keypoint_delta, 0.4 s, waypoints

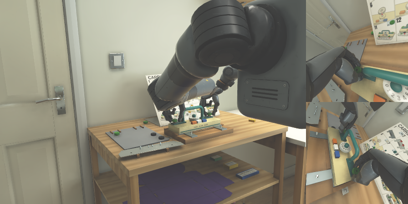R 271 277 1155, 1 100 0, -96 1 27, 20, tips 16 28 124, 25 65 125, 6 64 125, -13 40 66. L 87 276 1060, -1 100 1, 95 1 -31, 22, tips 17 -24 123, 25 -63 125, 6 -64 124, -13 -40 67. Base. Camera 356, -1 18 98, 100 4 0

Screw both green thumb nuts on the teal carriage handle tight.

R498501500475500492525500503t503529489i499485495m500487494r500500495 L500500499473499496529500505t503471491i499513495m500512494r500500496 B500500500
